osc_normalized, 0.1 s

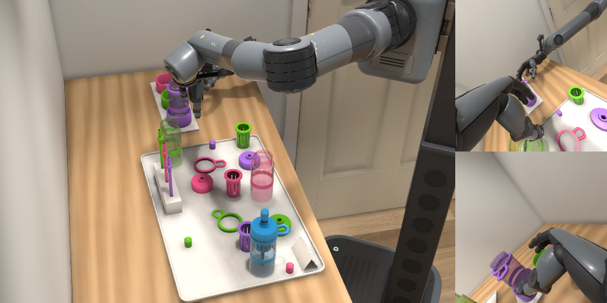R 601 36 102, 24 94 -25, 97 -25 0, 75, tips 17 1 123, 28 93 125, 6 93 125, -13 40 67. L 503 238 180, -6 -3 -100, -44 90 0, 56, tips 17 -11 123, 27 -83 125, 6 -83 125, -13 -40 67. Camera -84 1511 1183, 28 -72 -64, -93 -37 0

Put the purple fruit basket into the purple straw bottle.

[0.000, 0.000, 0.000, 0.000, 0.000, 0.000, -0.58, 0.000, 0.000, 0.000, 0.000, 0.000, 0.000, 0.000, 0.000, 0.000, 0.000, 0.000, 0.000, -0.111, 0.122, -0.030, 0.001, -0.011, -0.069, -0.18, 0.000, 0.000, 0.000, 0.000, 0.000, 0.000, 0.000, 0.000, 0.000, 0.000, 0.000, 0.000]
